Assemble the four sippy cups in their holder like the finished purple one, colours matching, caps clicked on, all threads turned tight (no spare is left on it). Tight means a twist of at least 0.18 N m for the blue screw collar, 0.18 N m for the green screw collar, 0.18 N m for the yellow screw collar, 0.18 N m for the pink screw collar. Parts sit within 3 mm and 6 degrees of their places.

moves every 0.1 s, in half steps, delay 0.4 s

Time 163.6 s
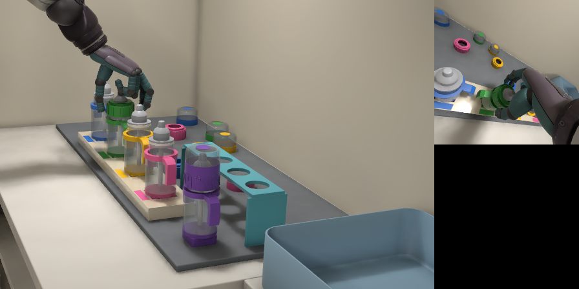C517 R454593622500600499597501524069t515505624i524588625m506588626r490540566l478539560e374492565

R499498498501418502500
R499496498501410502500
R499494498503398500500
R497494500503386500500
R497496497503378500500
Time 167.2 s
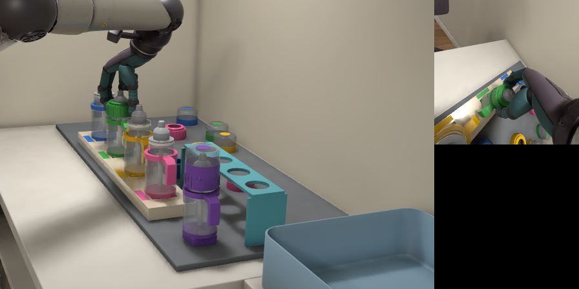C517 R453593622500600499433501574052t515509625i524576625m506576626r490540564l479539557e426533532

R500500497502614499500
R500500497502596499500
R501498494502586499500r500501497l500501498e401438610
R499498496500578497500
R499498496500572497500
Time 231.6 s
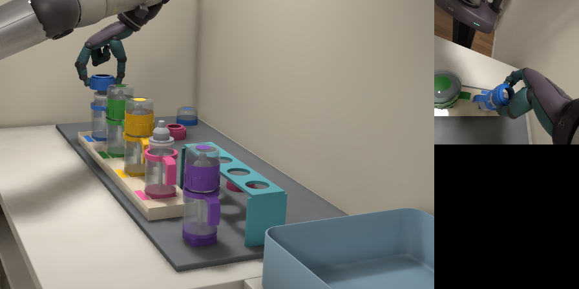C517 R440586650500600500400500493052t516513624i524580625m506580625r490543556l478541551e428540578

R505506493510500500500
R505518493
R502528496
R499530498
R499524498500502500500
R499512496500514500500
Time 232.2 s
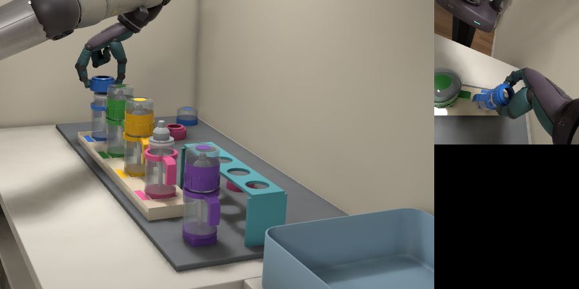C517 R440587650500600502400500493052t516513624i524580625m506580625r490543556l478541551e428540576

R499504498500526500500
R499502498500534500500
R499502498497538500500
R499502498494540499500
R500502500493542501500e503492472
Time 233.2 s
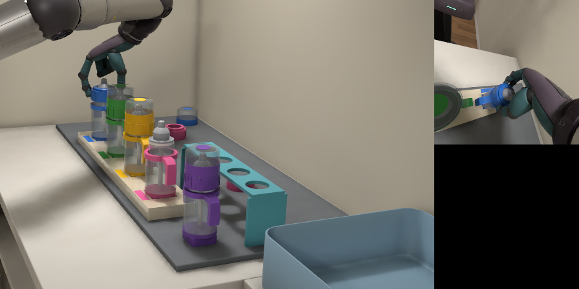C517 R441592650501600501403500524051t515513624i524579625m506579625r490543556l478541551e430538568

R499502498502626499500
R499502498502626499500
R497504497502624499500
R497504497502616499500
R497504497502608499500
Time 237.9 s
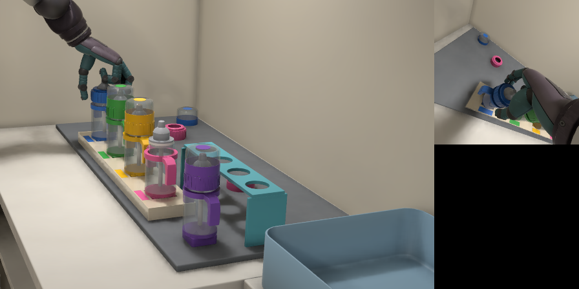C517 R440594650500600499591501542069t515505624i523589625m507589625r490540566l479539559e372494577

R500496497501410502500
R502494496504400502500
R502492496504390502500
R503492497503382503500
R503496497503376503500
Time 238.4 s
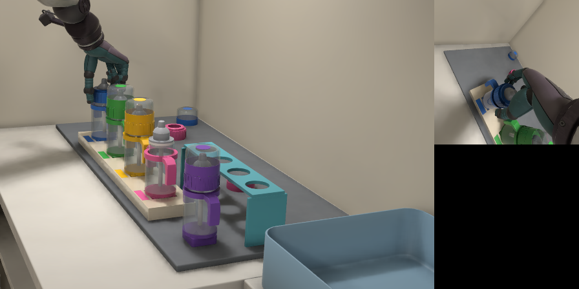C517 R440594650500600498549502587069t515505624i523589625m507589625r490540566l479539559e390497561

R500498497500374503500
R500500497500374503500
R497500497498374501500
R497502497498374501500
R497502497498382501500
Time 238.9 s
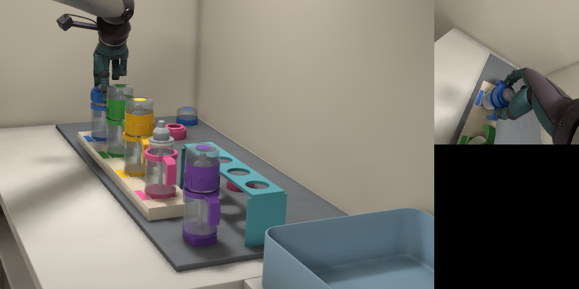C517 R441593651501600500466501594069t515505624i523589625m507589625r490540566l479539559e419519547

R499500498497398503500
R499498498496422501500
R497498497496456501500
R499498496497482500500
hold
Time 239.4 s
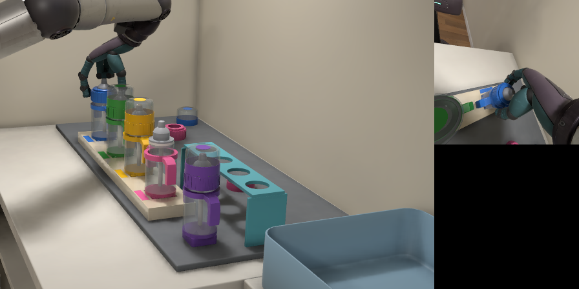C517 R441593650501600501403501525069t515505624i523589625m507589625r490540566l479539559e430539567

R499500496
hold
hold
R499498498500504500500t500505500i501495500m500495500
R499498498500506500500e505508493
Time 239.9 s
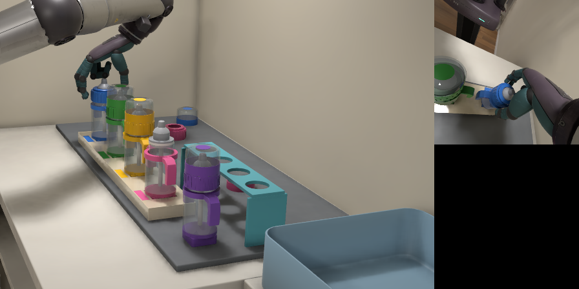C517 R441593650500600500401500490069t515505624i523589625m507589625r490540566l479539559e429542578

R500498497500506500500i500495500m500495500e505508493
Rt500504500i500495500m500495500
Rt500504500i500495500m500495500
Rt500504500i500495500m500495500
Rt500504500i500501500m499500500
R499498498500506500500i500498500m500498500
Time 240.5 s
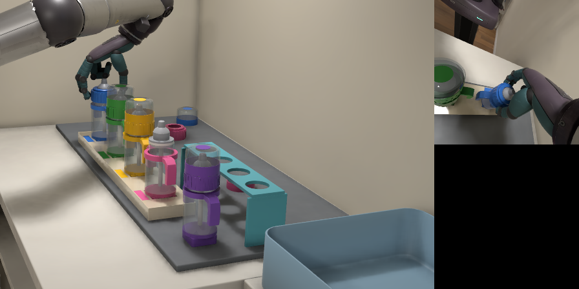C517 R441593650500600500400500493059t515510624i524584625m507583625r490540566l479539559e430543577

R499498498500528500500t500510499i499495500m500495499r500500498l500500498
R497498497502556499500t501516498i499490499m500491498r500500497
R499498496502586499500t501517498l501500497
R499498496503610500500t502518497i499490498m499491498r500500497
R499498496501624502500i499490499r500500497l501501498
R499498496503628500500l500500498
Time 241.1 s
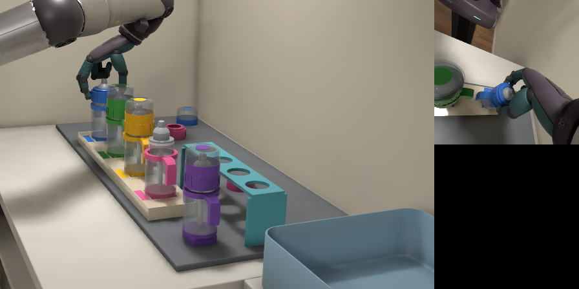C517 R441593651500600499400500498053t515513625i524581626m507580625r490540565l479539559e430543576

R497498497503630500500r500500497l500500498
R497498497502630499500
R496498498502630499500r500501497l500501498
R496500498502626499500
R496500498502612499500
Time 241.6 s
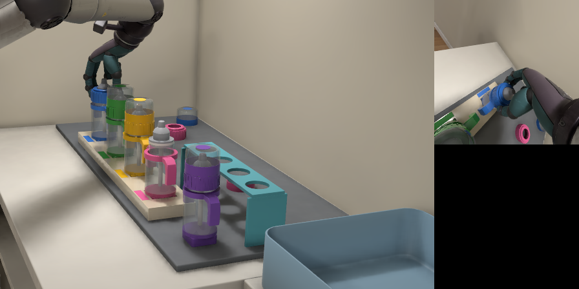C517 R441593650500600499430501572051t514513624i524580625m506579625r490540561l479540555e427530554

R496498498502596499500r499501498l500501498
R497498500502586499500
R497498500502580499500e396458578
R497498500500576500500t504518498r500502499
R497498500500574500500
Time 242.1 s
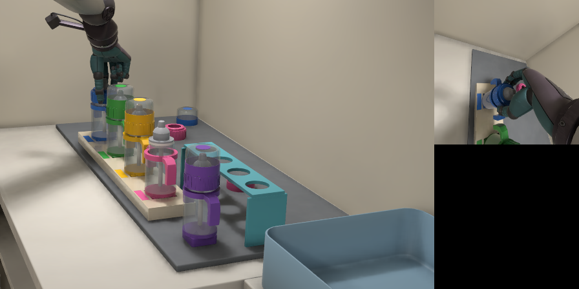C517 R441594650500600499520501598051t513513624i524579625m506579625r490541558l479541553e403504552

R497498500499576498500
R497496500499586498500e443500566
R497496500499596498500
R497498500499610496500
R498496501499620496500
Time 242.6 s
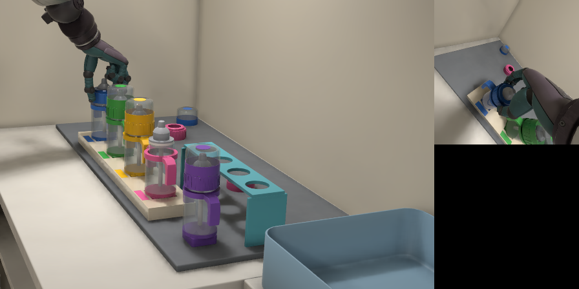C517 R441594650499600500574501567051t514513624i524579625m506579625r490543556l478541551e380494569

R498496501497626497500
R498496501499628498500
R498496501499630498500
R498498501499628498500
R498498501500614500500
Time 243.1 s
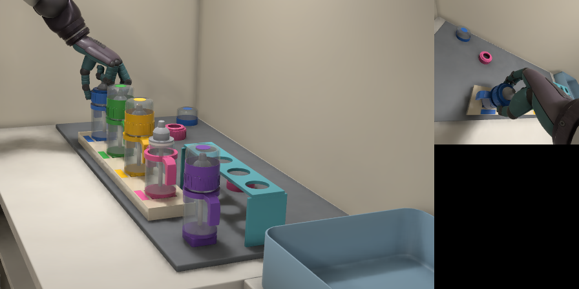C517 R441594650499600501600501497051t514513624i524579625m506579625r490543556l478541551e371496584

R498496501500594500500
R498496501498562501500t506519498m501492499
hold
R500496500500510500500
hold
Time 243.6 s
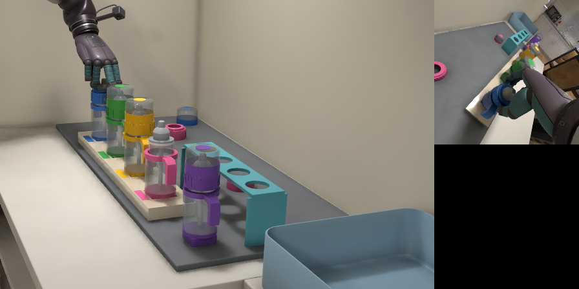C517 R441594650500600501553500415051t513513624i524579625m505579625r490543556l478541551e376510605

hold
Rt504515498i499491499m500492498
R500498500500498500500t502506500i499496500m500497500
Rt500499500i500501500m500501500
R500496500500494500500t500497500i500503500m500503500
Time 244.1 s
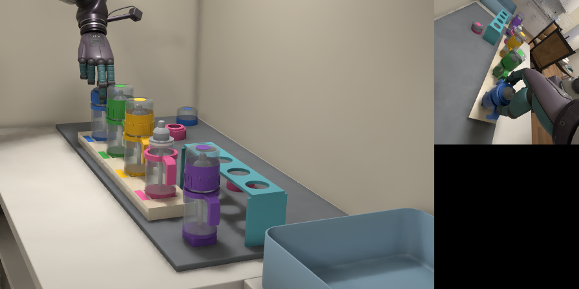C517 R441594650500600500527500404051t514514624i524580626m506580626r490543556l478541551e379515609

R500498500500472500500t500496500i500505500m500505500
R499498498500444500500t501491500i500509500m500509500r500498504l500500502
R497498497500410500500t501493500i500506500l500499503
R497496497499388498500t501496500m500504500r500498507l501498506
R497496497499376498500r500500504
R496498498500372500500r500500504l500500503
R497498497500370500500r500500502l500500502
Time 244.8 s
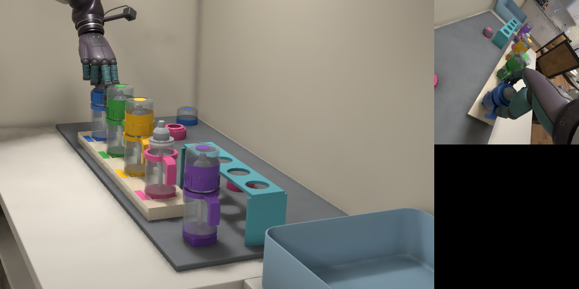C517 R441594650500600500548500412066t514507625i523588626m506587626r490542557l478541552e377512607

R497498497500372500500r500500502l500500502
R497498497502382499500r500500502l501499502
R499498498502394499500
R499498498502404499500r500499501
R500498497502414499500r500499501
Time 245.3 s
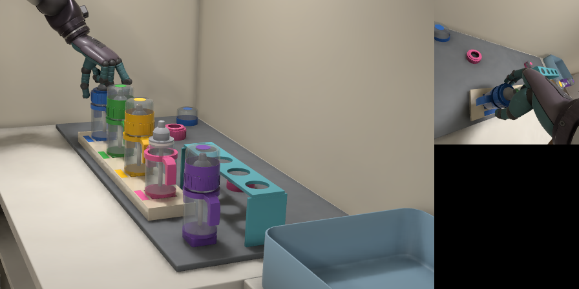C517 R441594650499600500599501490070t515505625i524589626m506589626r490541564l478540558e370498589

R502496496502420499500
R503498497501424502500
R503498497501422502500e608530414
R502496499501420502500
R500494497501416502500
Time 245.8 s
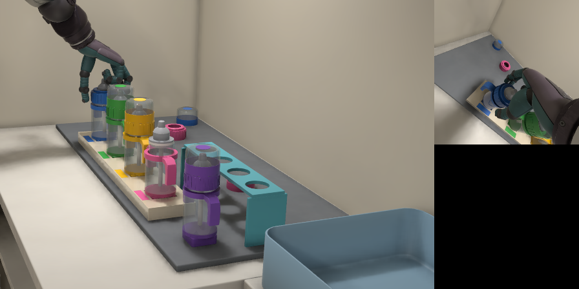C517 R440594650500600499578500563070t515505625i524589626m506589626r490540566l479539559e375494573

R500494497503402503500
R502494499503386503500
R503494497503376503500
R503496497503372503500
R500498497501370502500
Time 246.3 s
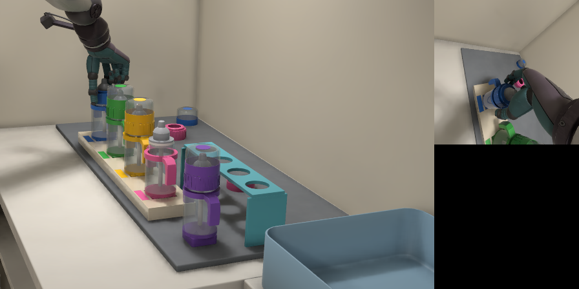C517 R440594650501600498525502597070t515505625i524589626m506589626r490540566l479539559e397500555

R500500497500370503500
R497502497498370501500
R497502497498372501500
R496500498497386503500e508564622
R497500497497404503500
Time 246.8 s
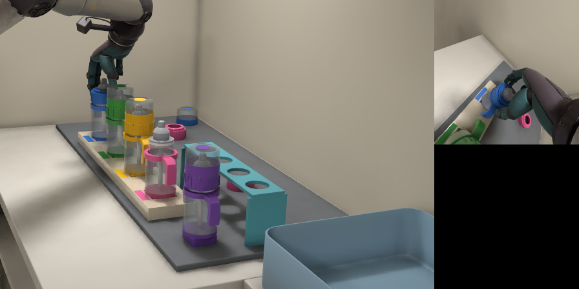C517 R441593650501600500435501576070t515505625i524589626m506589626r490540566l479539559e425527550

R497500497496438501500
R497498497497468500500
hold
hold
R500500497
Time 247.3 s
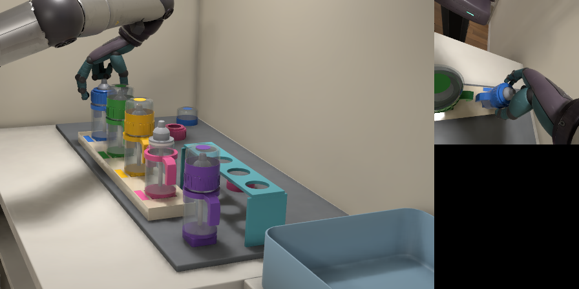C517 R441594650500600501400500498070t515505625i524589626m506589626r490540566l479539559e431542573

Rt500503500i500498500m500497500
R500500497500504500500t500504500i500497500m500495500
R497498497500508500500i500496500
Rt500504500i500496500m500495500
Rt500504500i500496500m500495500
Ri500496500m500494500
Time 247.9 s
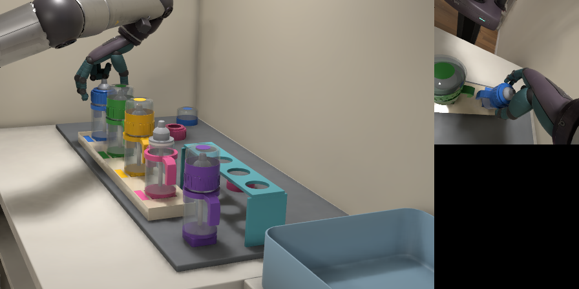C517 R441594650500600500401500489069t515505625i523589626m506589626r490540566l479539559e430544578

Rt500504500i500496500m500494500
Rt500499500i500496500m501494500
R500498497500502500500i500495500m501499500
R500498497500522500500i500499500m500500499
R500500497500550500500t500507499i500499499m500496498r500500499
